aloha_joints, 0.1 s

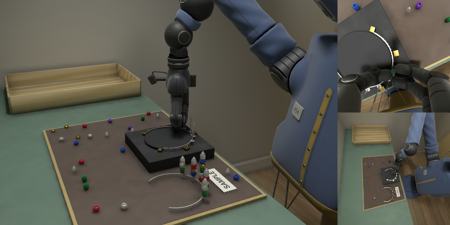R joints 142 28 -117 131 -60 35 -60, 529 -74 837, -1 0 -100, -33 -94 0, 1, tips 0 -14 158, 15 12 160, -15 7 158. Torso joints 335. Base. Camera 767 856 1262, -20 -91 -37, -98 22 0
[2.486, 0.495, -2.044, 2.283, -1.046, 0.606, -1.046, 0.01, 0.000, -0.014, 0.158, 0.015, 0.012, 0.160, -0.015, 0.007, 0.158, 0.335, 0.000, 0.000, 0.000]

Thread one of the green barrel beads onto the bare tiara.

[2.487, 0.495, -2.043, 2.281, -1.047, 0.608, -1.046, 0.03, 0.000, -0.016, 0.158, 0.015, 0.014, 0.160, -0.015, 0.010, 0.158, 0.335, 0.000, 0.000, 0.000]
